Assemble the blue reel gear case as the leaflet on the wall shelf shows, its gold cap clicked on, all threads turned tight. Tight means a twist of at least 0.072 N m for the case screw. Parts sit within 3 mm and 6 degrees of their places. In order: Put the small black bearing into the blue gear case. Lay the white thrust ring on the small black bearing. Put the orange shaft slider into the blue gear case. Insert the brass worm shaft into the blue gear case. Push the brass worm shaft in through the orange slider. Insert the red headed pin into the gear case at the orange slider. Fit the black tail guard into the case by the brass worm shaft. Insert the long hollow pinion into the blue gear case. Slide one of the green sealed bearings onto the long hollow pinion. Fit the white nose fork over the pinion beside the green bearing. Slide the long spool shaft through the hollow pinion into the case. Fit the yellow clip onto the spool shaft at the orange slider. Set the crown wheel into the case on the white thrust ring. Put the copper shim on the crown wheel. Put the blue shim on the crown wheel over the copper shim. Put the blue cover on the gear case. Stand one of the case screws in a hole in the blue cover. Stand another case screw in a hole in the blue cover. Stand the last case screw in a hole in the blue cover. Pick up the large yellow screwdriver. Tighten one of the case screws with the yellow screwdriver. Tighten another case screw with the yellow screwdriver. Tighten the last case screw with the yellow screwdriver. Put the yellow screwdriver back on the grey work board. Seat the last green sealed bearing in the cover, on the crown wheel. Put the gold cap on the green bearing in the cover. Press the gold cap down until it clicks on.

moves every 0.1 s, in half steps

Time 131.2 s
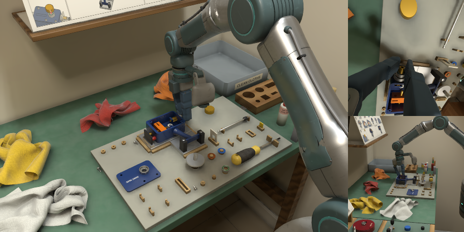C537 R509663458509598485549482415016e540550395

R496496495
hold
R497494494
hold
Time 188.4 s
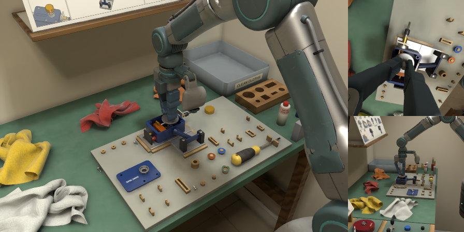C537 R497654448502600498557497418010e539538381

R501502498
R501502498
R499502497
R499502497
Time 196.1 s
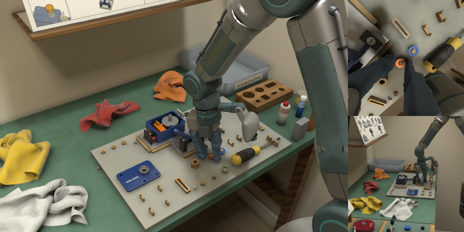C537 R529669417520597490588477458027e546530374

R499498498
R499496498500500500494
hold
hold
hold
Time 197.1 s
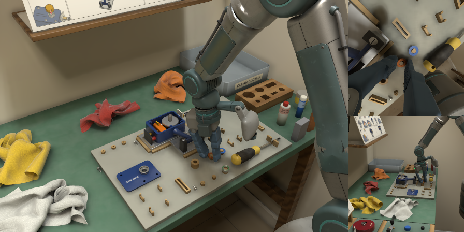C537 R529667417520597490588477458021e546530373

R492462506500494500500
R478448522500486500500
R479462521500486500500
hold
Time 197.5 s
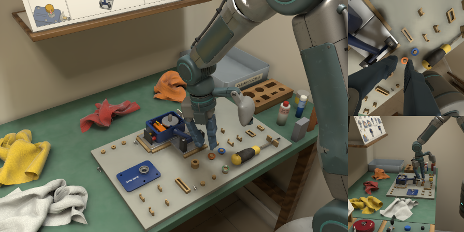C537 R526660421521597491591477465021e547528370

R500498500
hold
R501498497500500500503
R501494497
R501488497500500500507
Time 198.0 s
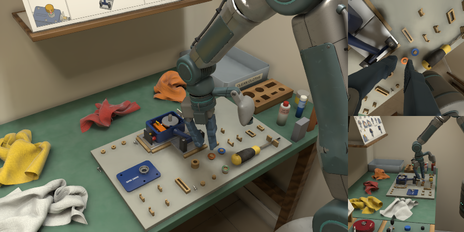C537 R526660421521597491591477466024e547528370

R507492491500504500500
R515506483500510500500
R520516481502512499500
R519522483502510499500
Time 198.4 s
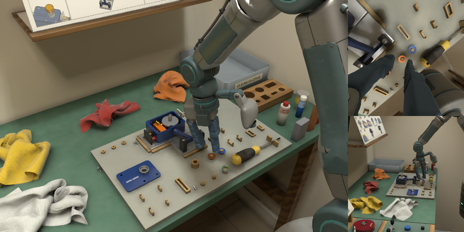C537 R527660419521597490589477461028e548527370

R512516488500506500500
hold
hold
hold
hold
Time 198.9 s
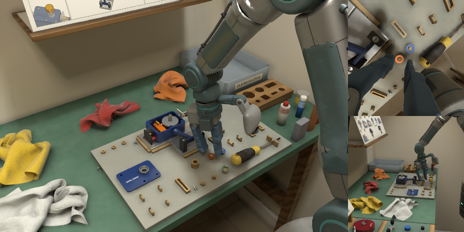C537 R530663417521597490588477458028e548528371

R501502497
R501508497
R501518497
R499524498
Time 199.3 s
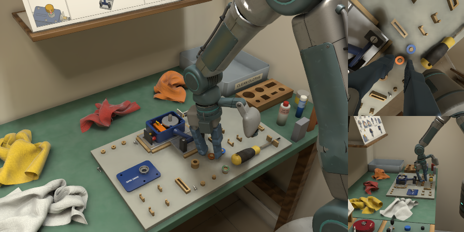C537 R530666417521597490588477458028e547528372

R499522498
R499516498
R499508498
hold
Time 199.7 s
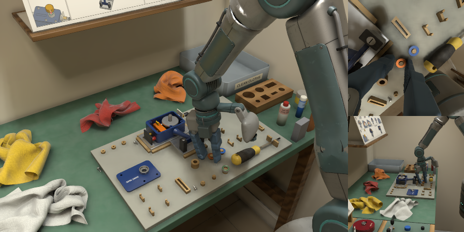C537 R529669417521597490588477458028e545530374

hold
R500498500501500502493
hold
hold
hold
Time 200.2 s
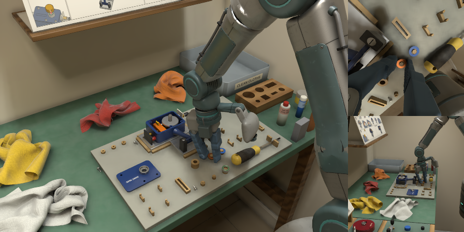C537 R529669417520597490588478458022e546530374

hold
hold
R501494497
R499486498
R498474501502498499500
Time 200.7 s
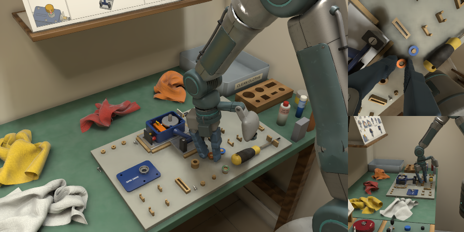C537 R529668417520597490588478458022e546530373

R492460506502494499500
R476446523500484500500
R459438540500474500500
R444444557500464500500
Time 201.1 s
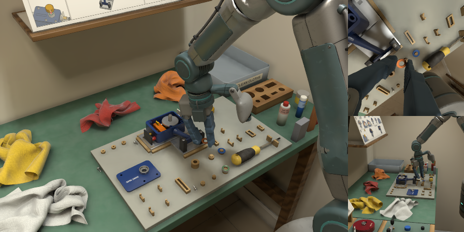C537 R523657424521597493593478471022e546528370

R434452570500456500500
R427464576500450500500
R424470577500448500500
R429480572502452500500
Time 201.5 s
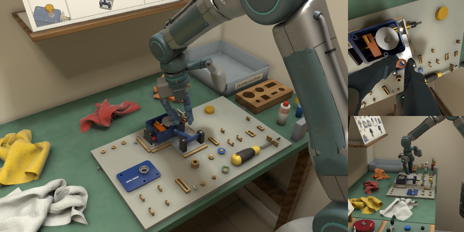C537 R507650440523597500597477506022e540533374

R437490565502458500500
R457500545502470500500
R476504525502482500500
R492502509
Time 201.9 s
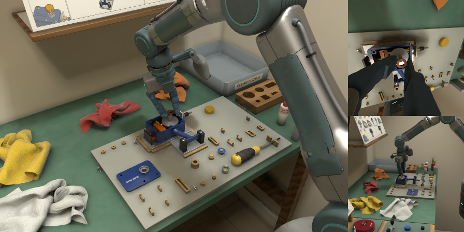C537 R499650449523597505594477524022e534539379

hold
hold
hold
hold
R500502500500500502500
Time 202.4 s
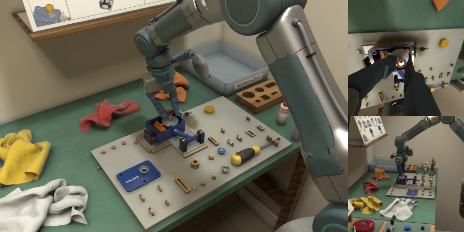C537 R499650449522597506594477524022e534539379

R500506500
R502508500
R502508499
hold
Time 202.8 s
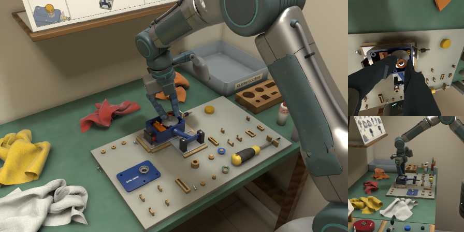C537 R499652449522597505594478524022e534540380

R500500498
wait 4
R501500496
hold
R500500498
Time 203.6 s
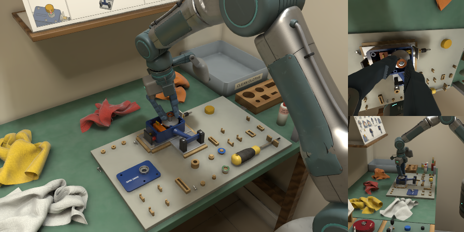C537 R499653449522597505594478524022e533540380

R500502498
R500502498
R500502498
hold
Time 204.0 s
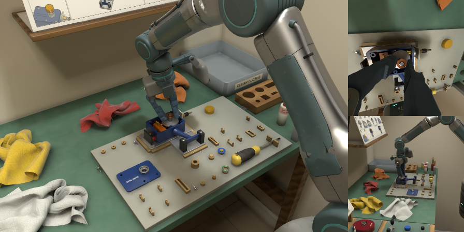C537 R499653449522597505594478524022e533540380

R500502498
hold
R500502498
R502502499
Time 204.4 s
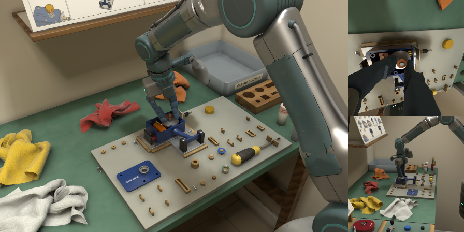C537 R499654449522597505594478524022e533540380

R502502499
R500500498
R500500498
R500502498
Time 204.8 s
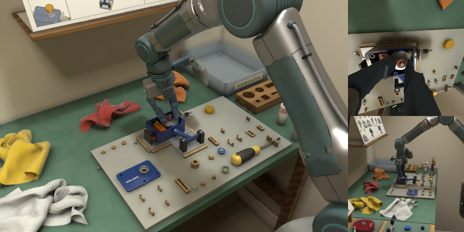C537 R499655449522597505594478524022e533541380

hold
R500502498
hold
R500502498
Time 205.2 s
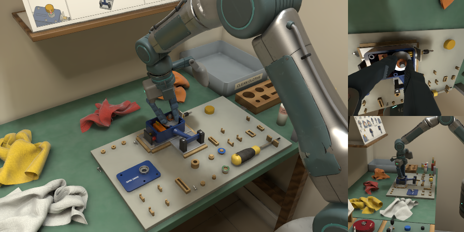C537 R499656449522597505594478524022e533541381

hold
hold
hold
R500496498500500500504
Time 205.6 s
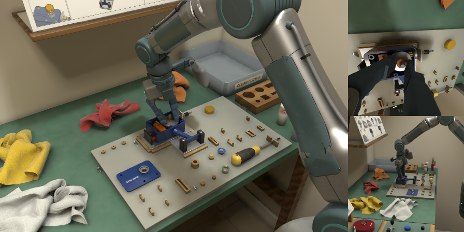C537 R499656449522597505594478524022e533541381

hold
hold
R502498499
R502496499
R502490499
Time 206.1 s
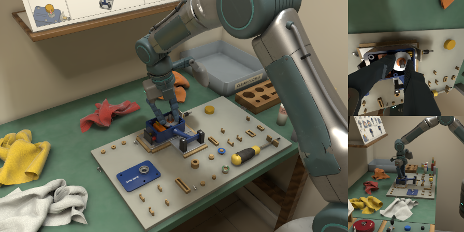C537 R499656449522597505594478524026e533541381

R502484499
R502484499
R500486498
hold
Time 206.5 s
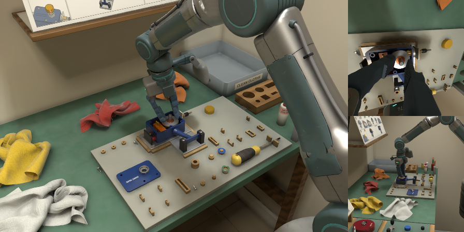C537 R499654449522597505594478524026e533540380

R500494498
hold
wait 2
R500492498
R505482495500502500500
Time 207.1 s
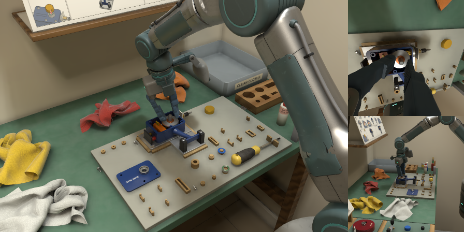C537 R499653449522597505594478524026e533540380

R520474486500508500500
R537474473500518500500
R559484459500530500500
R576498448500538500503
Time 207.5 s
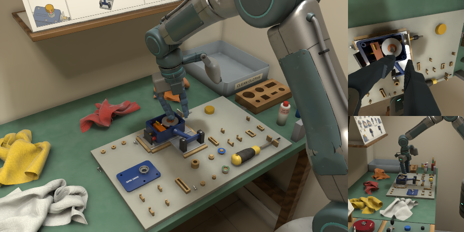C537 R508649443522597502597478509026e538535376

R584510442500544500500
R586516440498544500500
R585520441498544498500
R583524442500542498500
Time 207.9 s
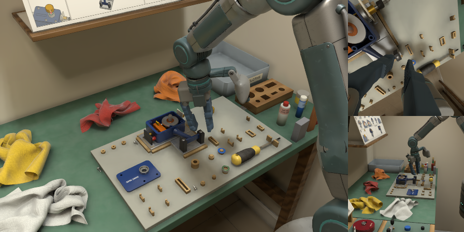C537 R524652432522598495596478481029e547528372

R575534449500538498500
R560544457500532500500
R541542472497520499500
R523530483499510498500
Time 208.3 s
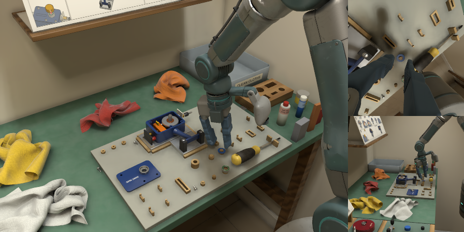C537 R537661423520597490589478460029e552527372

R507516492500504500500
R502504495500502500500
hold
hold
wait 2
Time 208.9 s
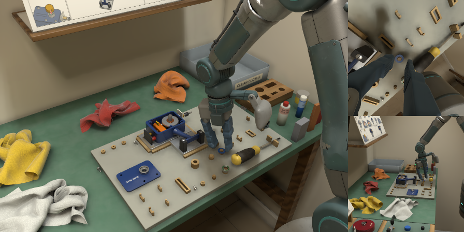C537 R538663423520597490588477458029e552528373

R502502499
R502508499
R499516498
R499522498
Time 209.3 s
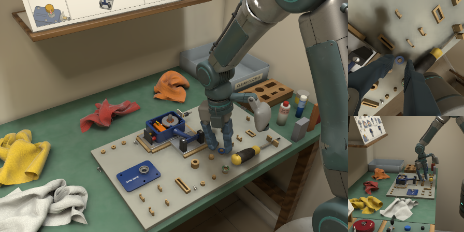C537 R538666423520597490588477458029e551529374

R499522498
R499516498
R497508499
hold
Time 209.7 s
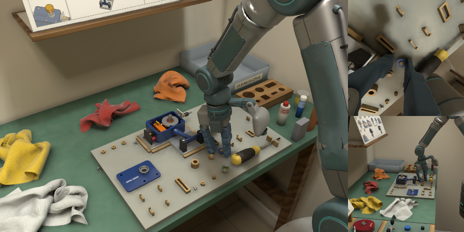C537 R537669423520597489588477458029e550531377

hold
R501498497502500499491
hold
hold
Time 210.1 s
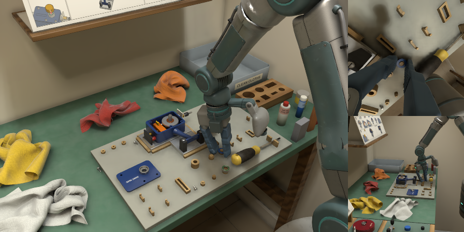C537 R537669423521597490588477458022e549531377

hold
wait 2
R500492500
R500486500
R496472502500498500500
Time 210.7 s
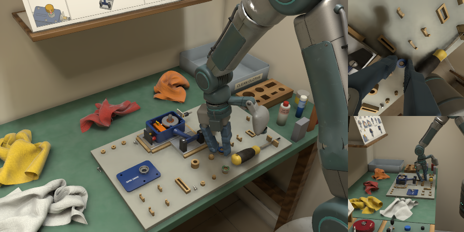C537 R537668423521597490588477458022e550530376

R489458505500494500500
R469442518500484500500
R449434532500474500500
R427440547500462500500
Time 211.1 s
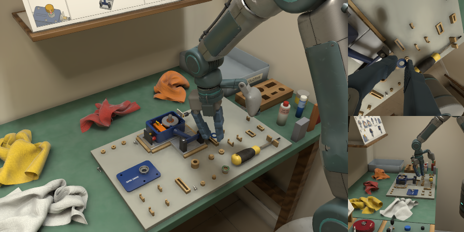C537 R531657427522597492592477468022e549528372

R415454558500454500500
R406468563500450500500
R405474564500450502500
R410484560500454502500
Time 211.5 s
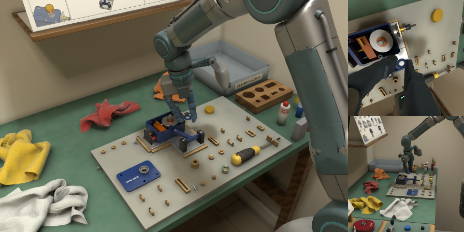C537 R510649442523597500597477506022e541533375

R421492553500458502500
R443500536502470500500
R469504520502482500500
R489502506
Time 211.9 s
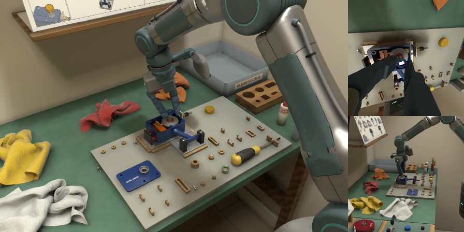C537 R499650449523597505594477524022e534539379

hold
hold
hold
hold
R502500498
